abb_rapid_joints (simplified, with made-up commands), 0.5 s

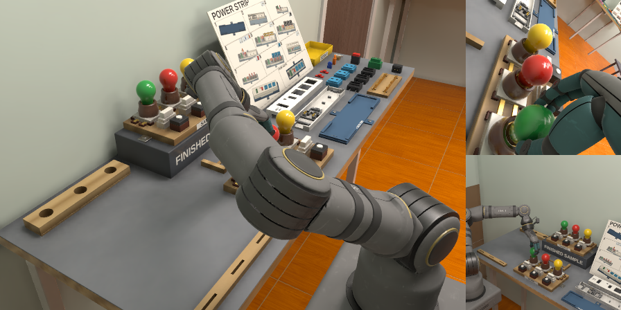R joints 117 -61 80 105 24 79 73, 400 -114 98, 0 0 -100, -42 -91 0, 38, tips 13 12 105, 20 63 105, 5 63 105. Torso joints 410. Base. Camera 26 560 578, 44 -71 -54, -85 -53 0
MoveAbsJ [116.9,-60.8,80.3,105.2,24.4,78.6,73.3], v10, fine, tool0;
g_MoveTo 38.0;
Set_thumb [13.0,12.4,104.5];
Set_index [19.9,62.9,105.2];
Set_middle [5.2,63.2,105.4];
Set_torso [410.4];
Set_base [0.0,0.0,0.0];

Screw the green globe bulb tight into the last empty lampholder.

MoveAbsJ [127.4,-64.4,83.2,95.0,26.8,94.4,89.1], v100, fine, tool0;
g_MoveTo 41.3;
Set_thumb [12.9,11.3,104.5];
Set_index [20.0,64.3,105.2];
Set_middle [5.3,64.5,105.4];
Set_base [0.1,0.2,0.0];
